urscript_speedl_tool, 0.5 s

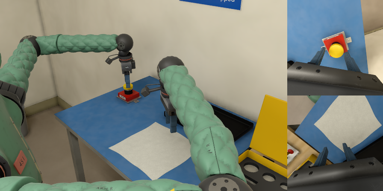R 71 583 856, 0 100 0, -19 0 98, 48. L -109 648 1344, 1 100 0, -13 0 99, 62. Base. Camera 739, -2 48 88, 100 4 0

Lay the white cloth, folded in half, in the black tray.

speedl(in_tool([-0.017, -0.022, 0.062, -0.01, 0.01, 0.53]), a=5) # right
rq_move(143) # right
speedl(in_tool([0.000, -0.207, -0.024, 0.01, 0.01, 0.37]), a=5) # left
rq_move(111) # left
set_base([0.000, 0.000, 0.000])
